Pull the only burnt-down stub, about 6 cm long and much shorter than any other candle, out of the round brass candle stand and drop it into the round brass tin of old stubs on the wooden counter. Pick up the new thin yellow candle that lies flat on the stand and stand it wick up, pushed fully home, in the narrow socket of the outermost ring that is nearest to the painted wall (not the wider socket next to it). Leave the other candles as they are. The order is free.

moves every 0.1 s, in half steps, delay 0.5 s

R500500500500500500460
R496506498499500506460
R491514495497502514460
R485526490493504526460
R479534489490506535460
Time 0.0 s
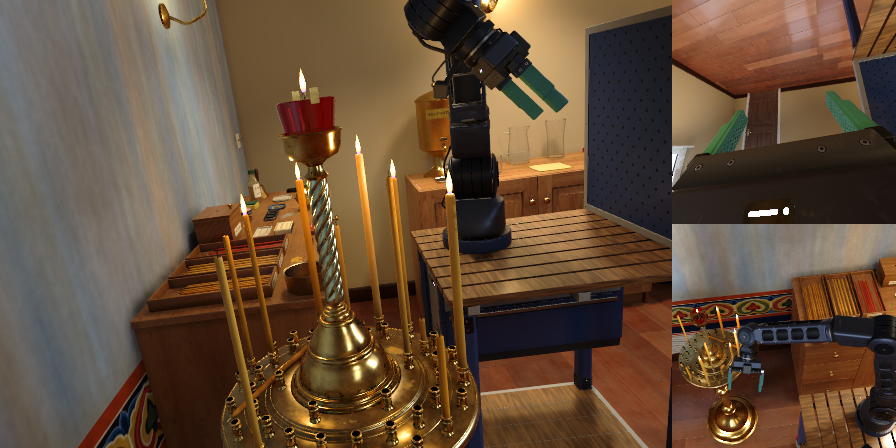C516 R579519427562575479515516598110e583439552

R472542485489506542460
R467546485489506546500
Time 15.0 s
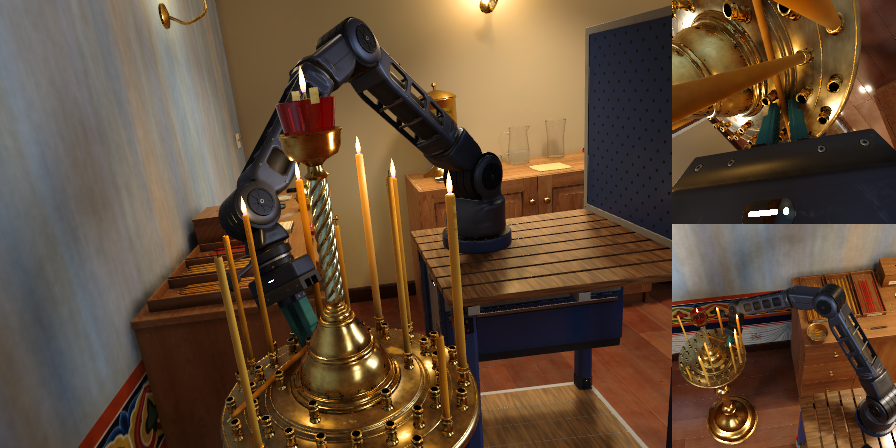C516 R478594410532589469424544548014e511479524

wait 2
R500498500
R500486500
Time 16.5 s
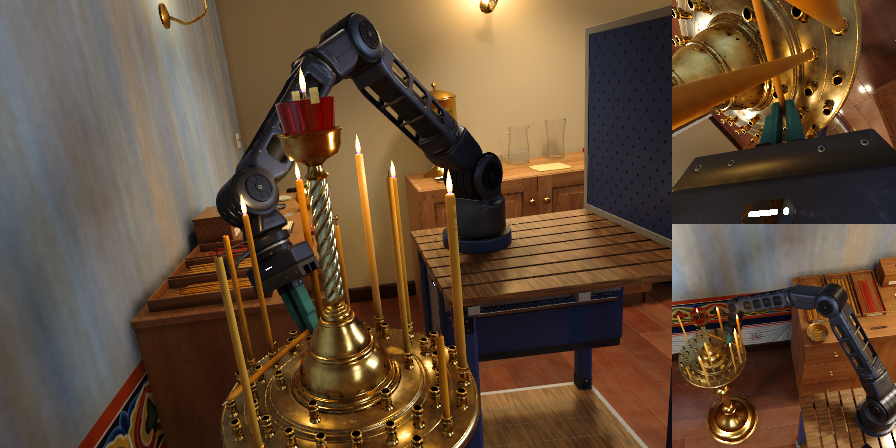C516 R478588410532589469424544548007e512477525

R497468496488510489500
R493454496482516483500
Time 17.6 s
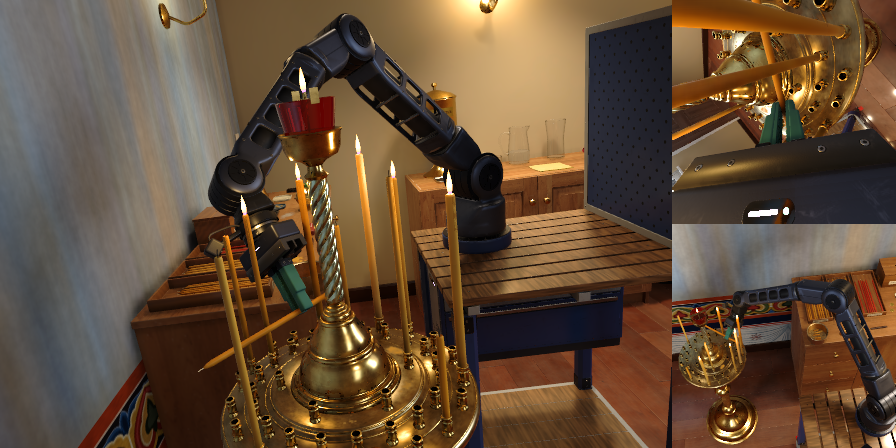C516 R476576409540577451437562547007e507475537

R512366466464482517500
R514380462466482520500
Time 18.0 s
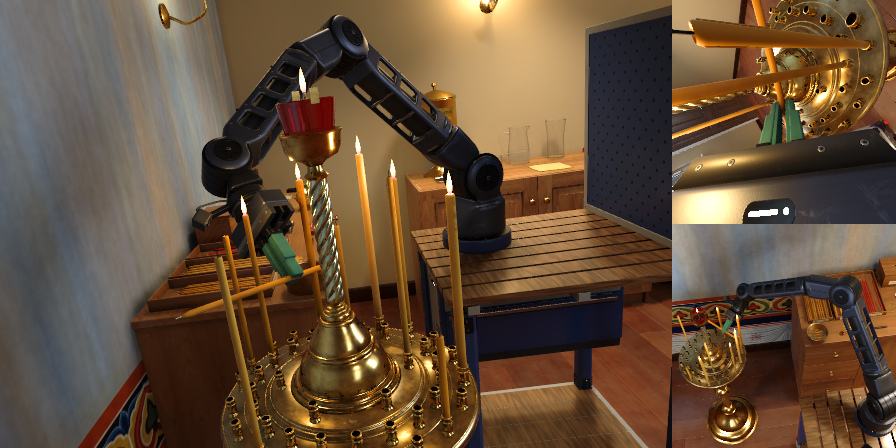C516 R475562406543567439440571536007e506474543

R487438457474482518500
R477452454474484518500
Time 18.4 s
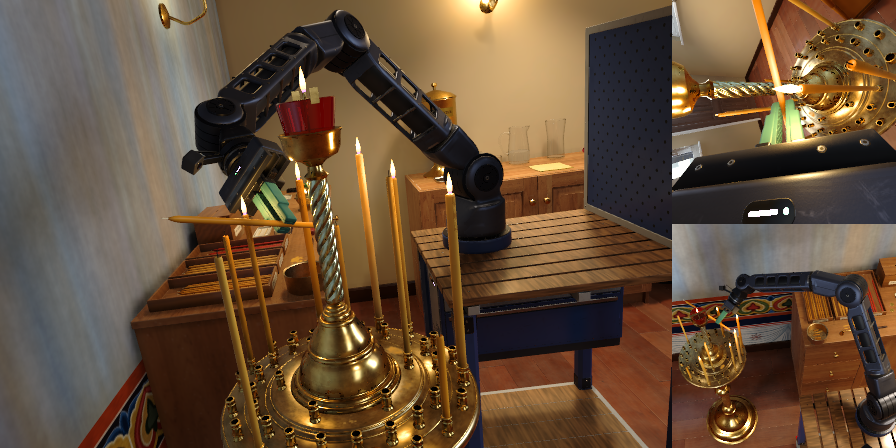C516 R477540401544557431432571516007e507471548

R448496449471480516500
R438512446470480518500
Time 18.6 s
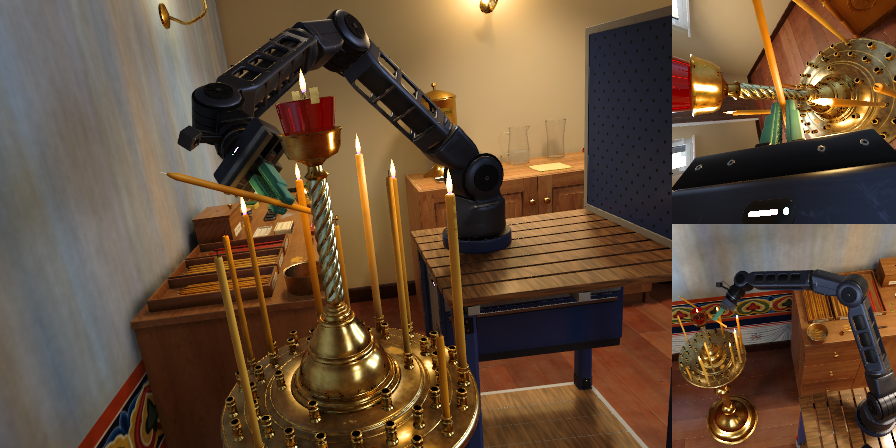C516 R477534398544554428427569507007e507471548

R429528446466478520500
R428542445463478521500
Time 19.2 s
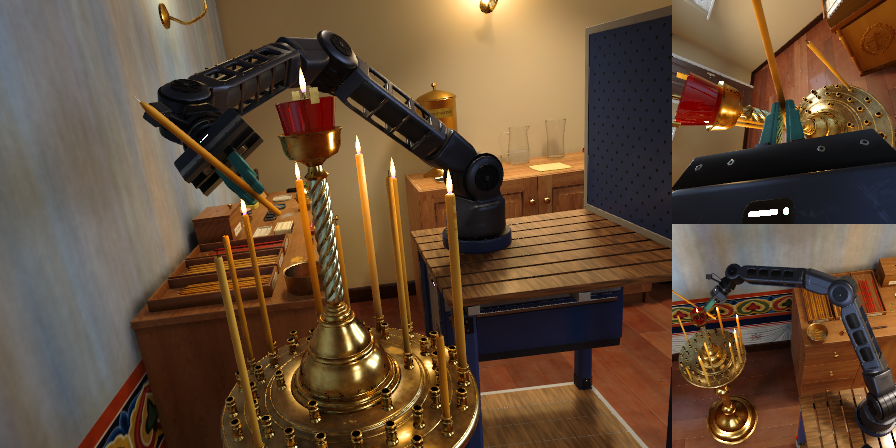C516 R469527387549545425419556481007e497484541

R466590475464482519500
R477600483462482520500
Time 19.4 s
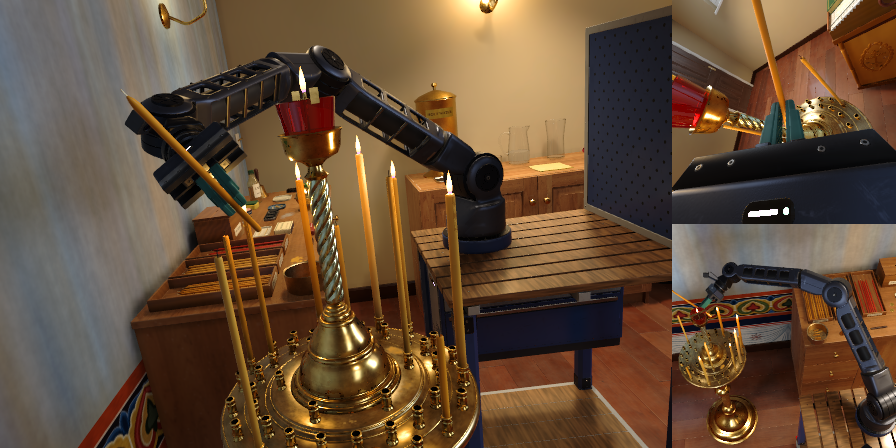C516 R463530382551541424418549471007e491493537

R489608492462484520500
R496614500464486519500
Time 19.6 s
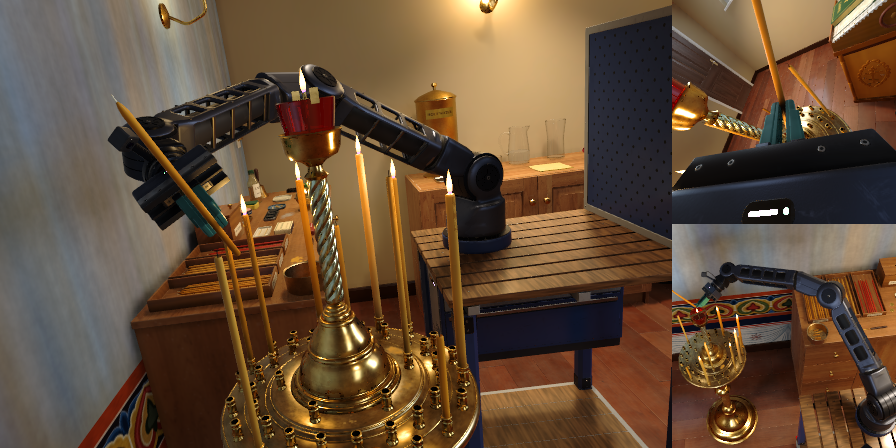C516 R458535378554536423417541461007e486503533

R508608507469488515500
R514596512475490512500
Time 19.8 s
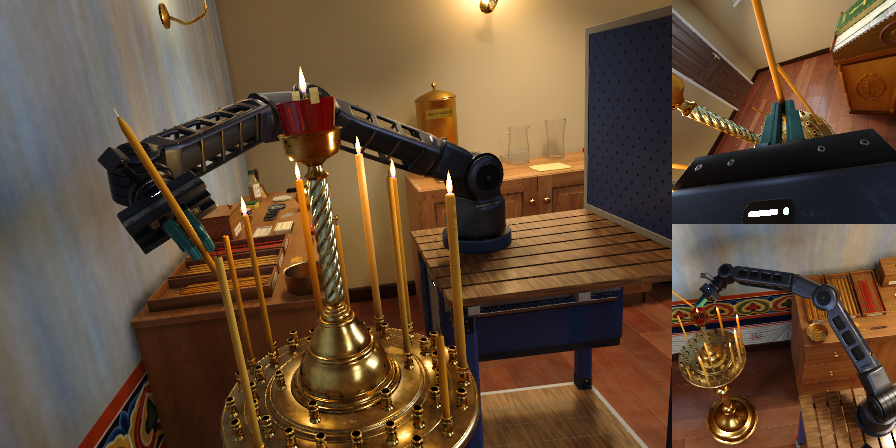C516 R454541375556531423418532453007e482512529

R519578515484494509500
R517558514490496506500
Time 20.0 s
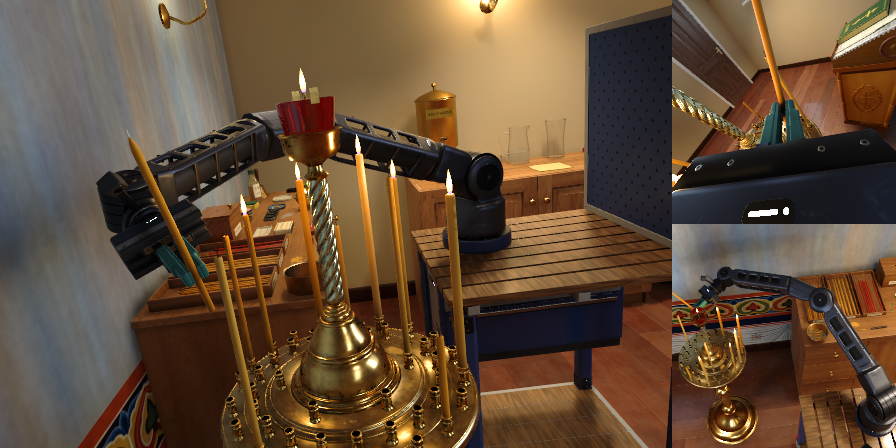C516 R451548374559527423419523446007e479521527

R515536510
hold
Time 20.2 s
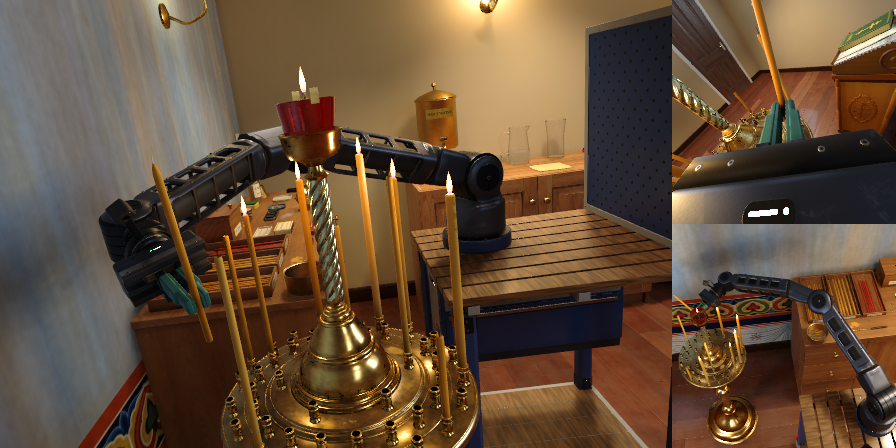C516 R451557373560522424420513441007e476529527

R504506502499500502500
R502502501
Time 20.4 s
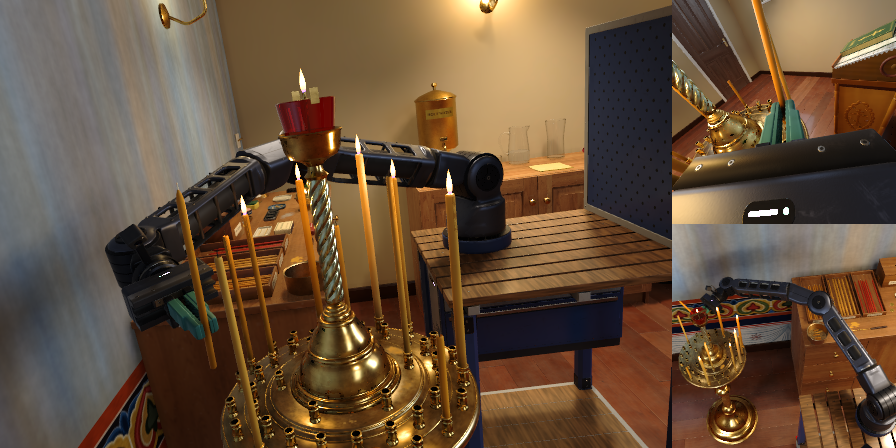C516 R452566374562519424422505438007e473535528

hold
hold
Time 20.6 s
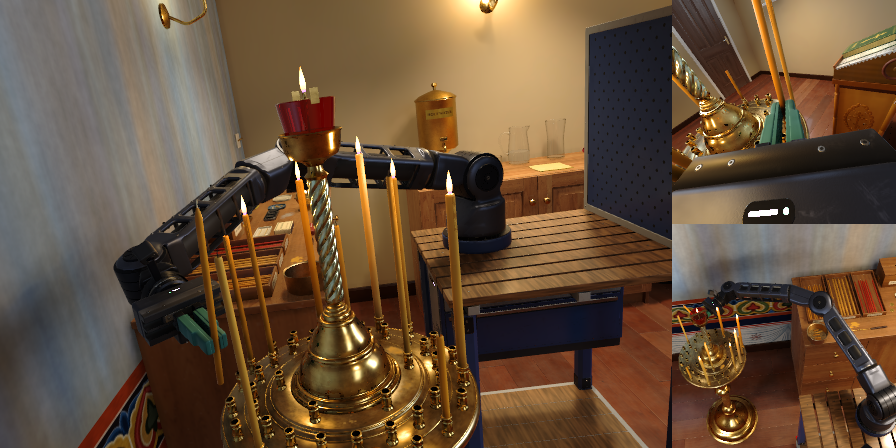C516 R453571375563517424423501437007e471538530

R500500500
R500504500
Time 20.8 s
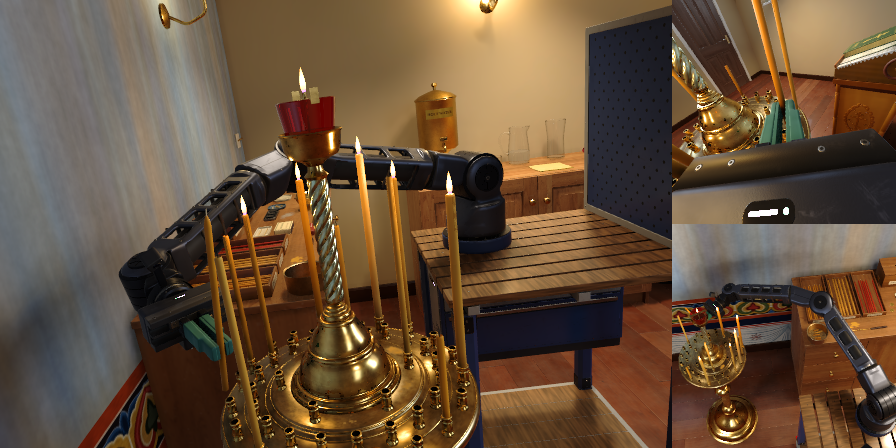C516 R454573376563517424423500436007e471539531

R501510498
R503514499
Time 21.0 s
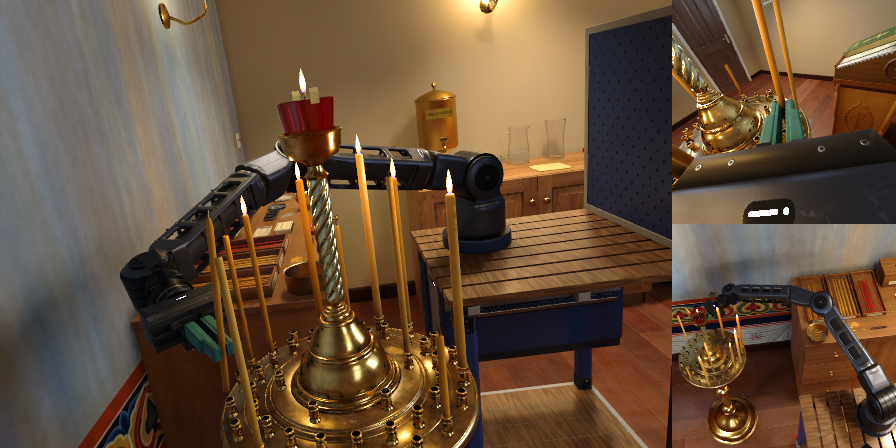C516 R454573376563517424423500436007e471539531

R503516499
R500514500
R501512498
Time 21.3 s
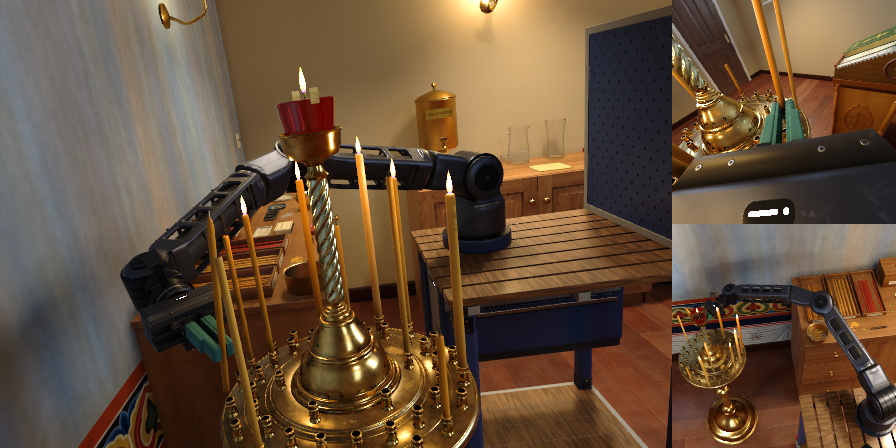C516 R454573376563517424423500437007e471539532

R502508496
R501506498497500496500
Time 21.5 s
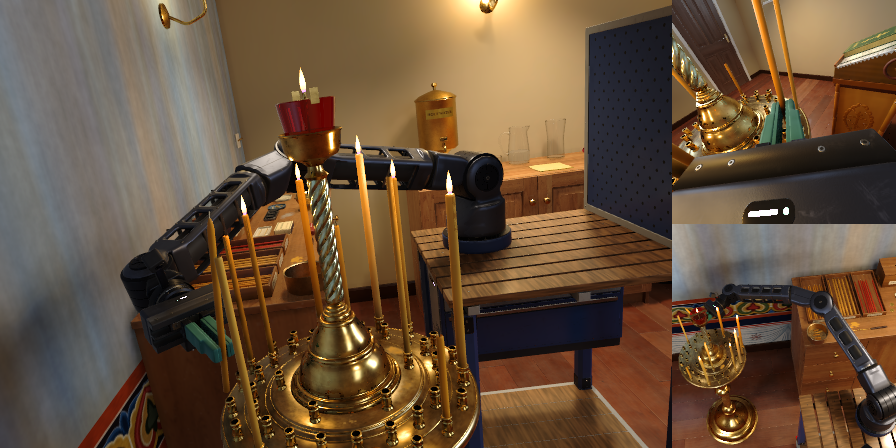C516 R454574376563517424423500437007e470539532

R498504504492500493500
R493502508488500489500
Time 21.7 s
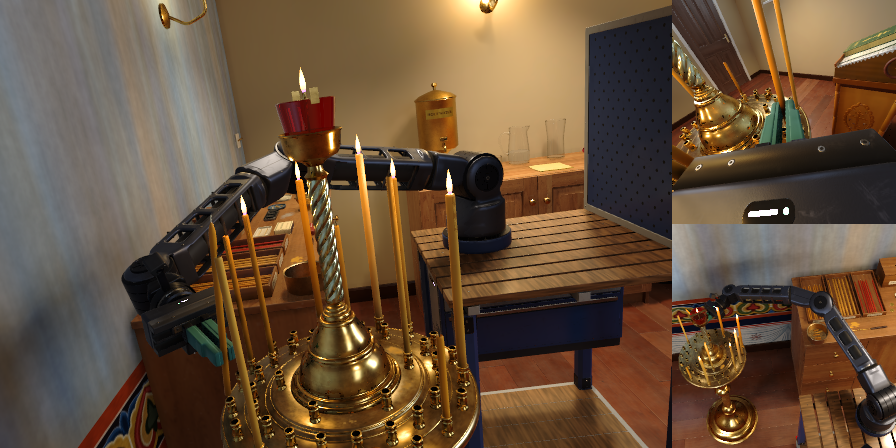C516 R454575376563517424423500436007e470540531

R493500510484500487500
R493500510483500486500
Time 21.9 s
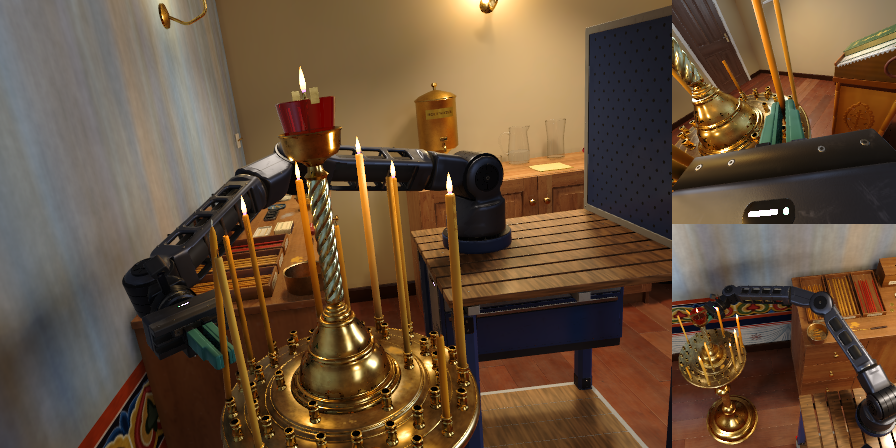C516 R454576376563517424423500437007e470541531

R492502511483500486500
R492502511483500486500
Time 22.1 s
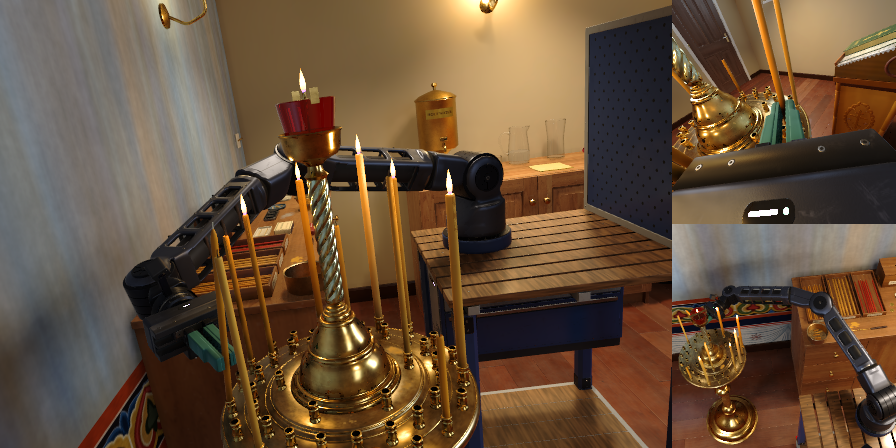C516 R455577375563517424423500436007e470541531

R492504511483500486500
R493506510486500488500
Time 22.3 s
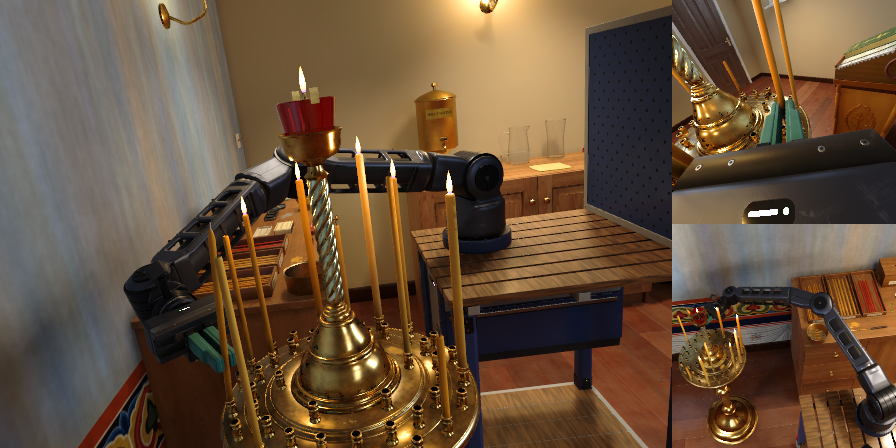C516 R454577376563513423423500436007e469544532

R493510508489500492500
R495510504492500493500
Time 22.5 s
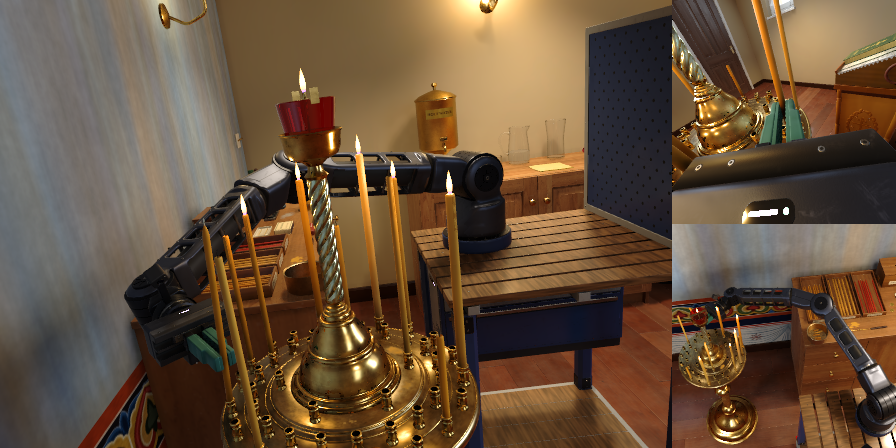C516 R454577377563507423423500436007e468547533

R498514504
R499512502
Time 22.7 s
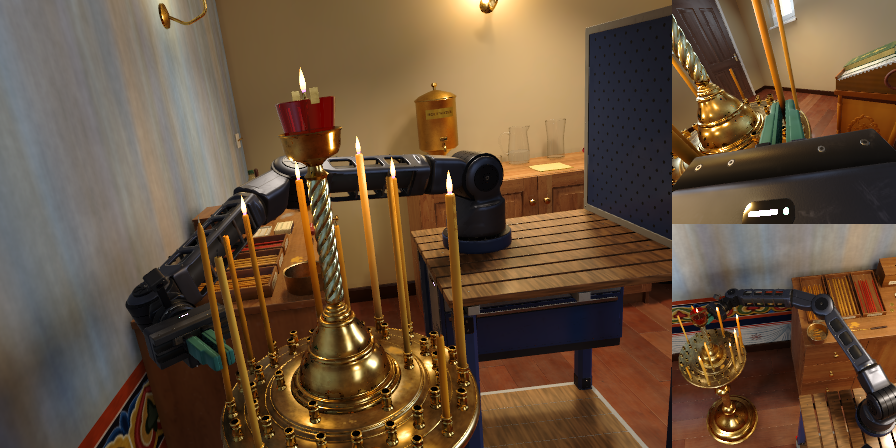C516 R453577377564501423423500436007e467551534

R499510502
R500510500
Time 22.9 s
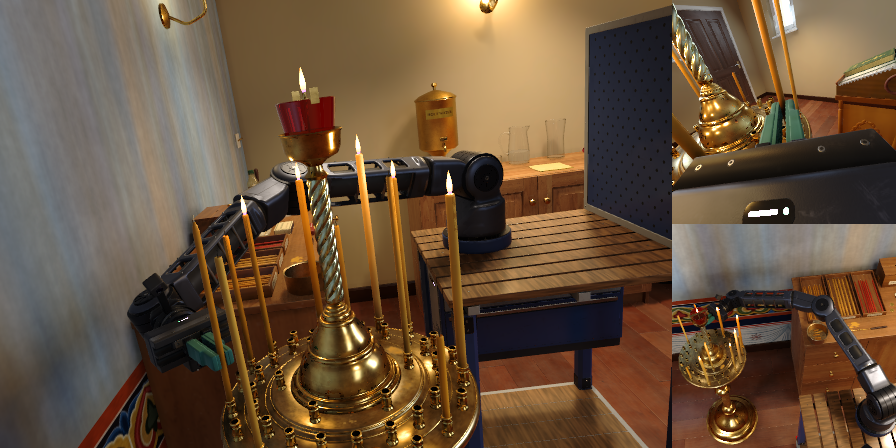C516 R452578378563495423423500436007e466555535

R500508500
hold
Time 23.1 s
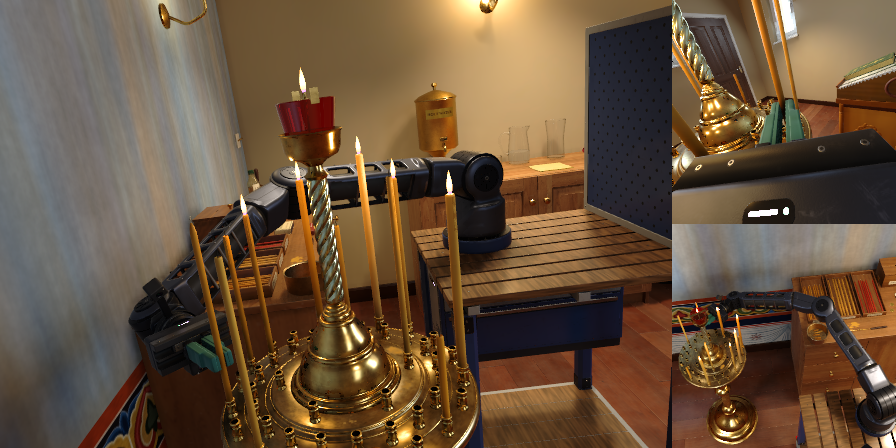C516 R452578379563492423423500436007e466558536

hold
R500500500500500500500
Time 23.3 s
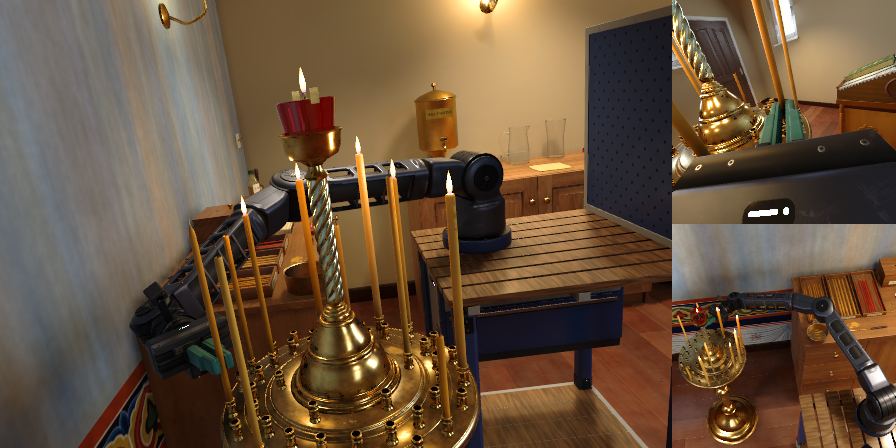C516 R452579379563491423423500437007e465559536

hold
hold
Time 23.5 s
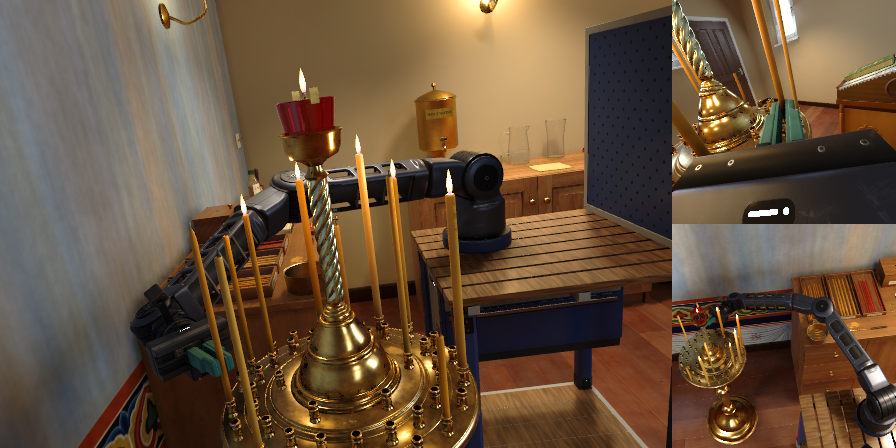C516 R452580379563491423423500436007e465560536

hold
hold
hold
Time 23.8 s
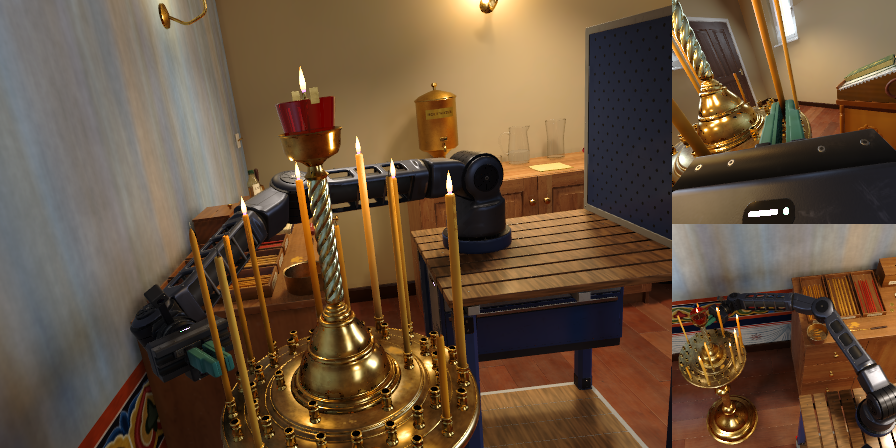C516 R452580379563490423423500436007e465560536

hold
hold
R500500500500500500523
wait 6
R492500511502500501500
R478504529
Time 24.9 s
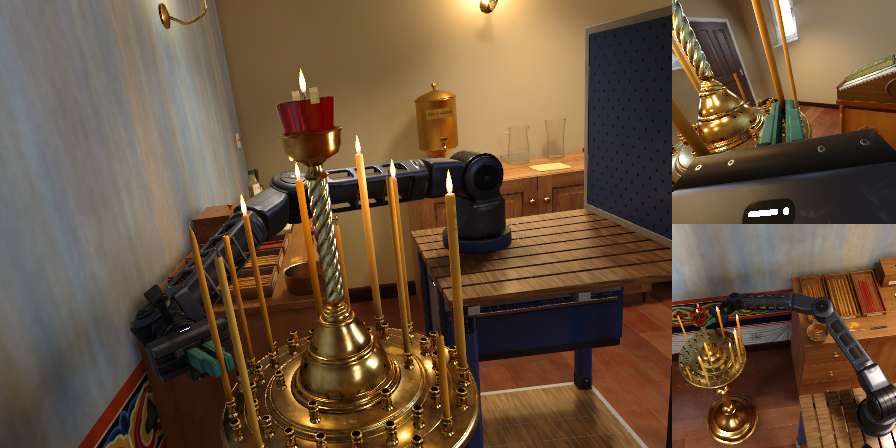C516 R452580379563490423423500436007e465560536

R458498552
R440490572500500500530
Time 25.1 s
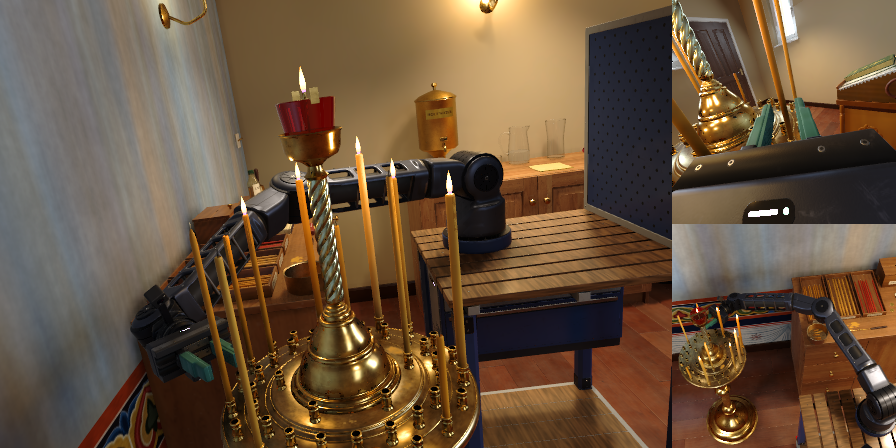C516 R452580379563490423423500436030e465560536

R433476582
R433468582500500500500
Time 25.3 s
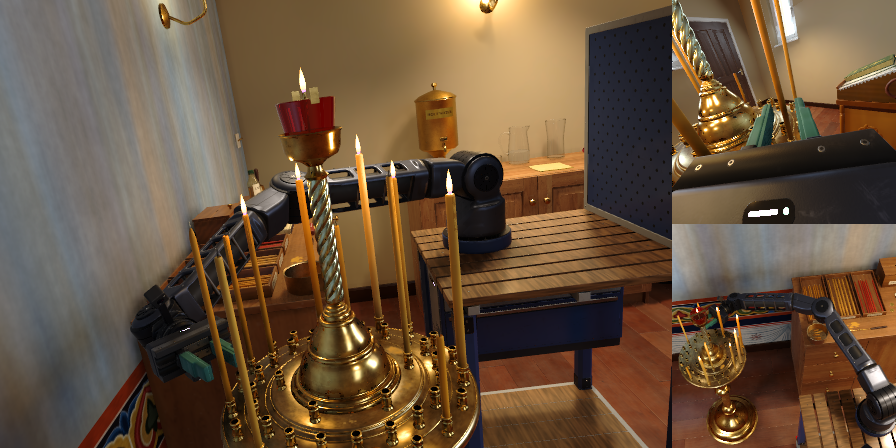C516 R452580379563490423423500436030e465560536

R439466574
R451468560
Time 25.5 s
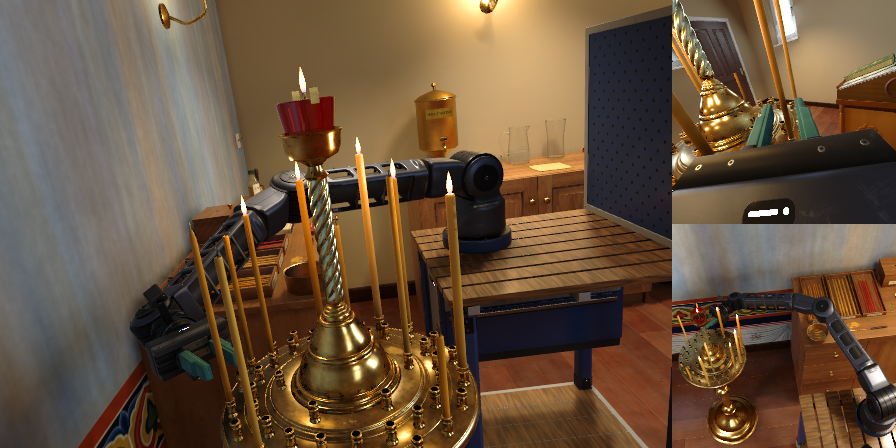C516 R451580380563491423423500436030e465560537

R465476543
hold
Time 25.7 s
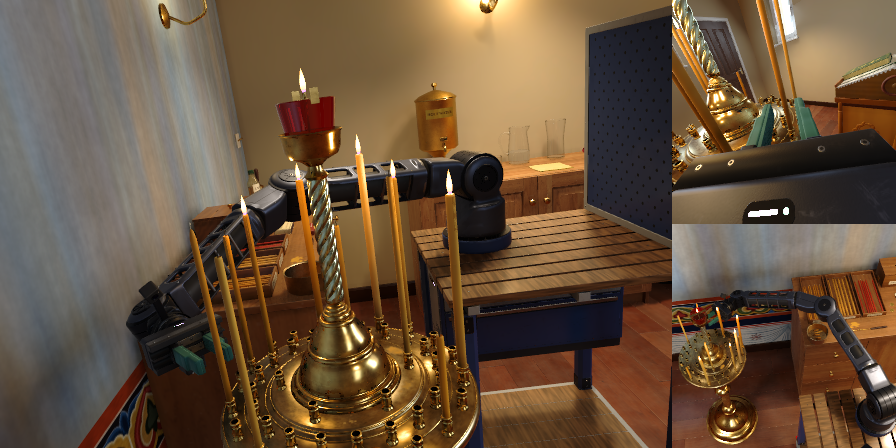C516 R447580385563491423423500437030e464559540

hold
hold
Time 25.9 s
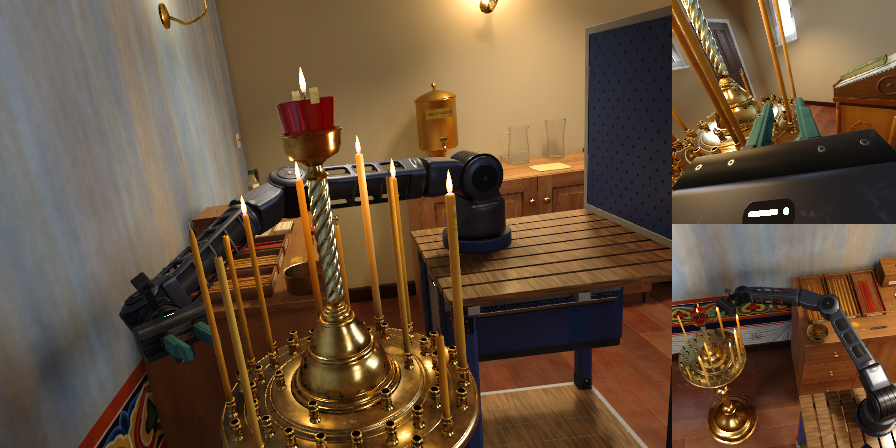C516 R441578392563491423423500437041e463558545

hold
hold
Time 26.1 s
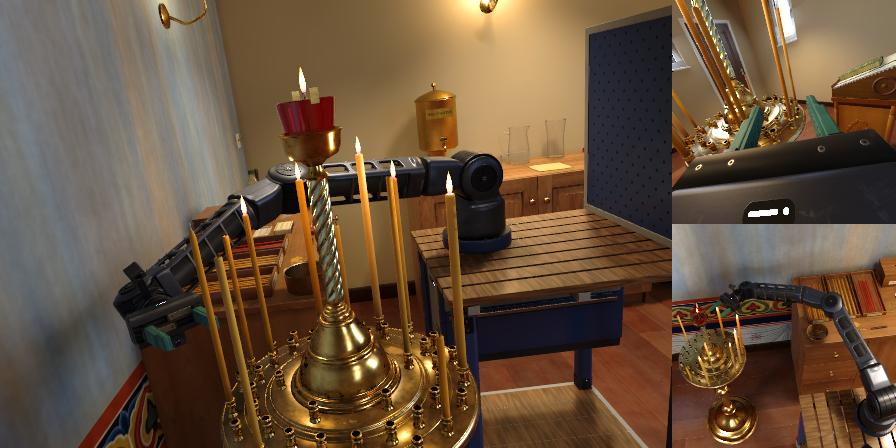C516 R436575398563491423423500437060e462555550

hold
hold
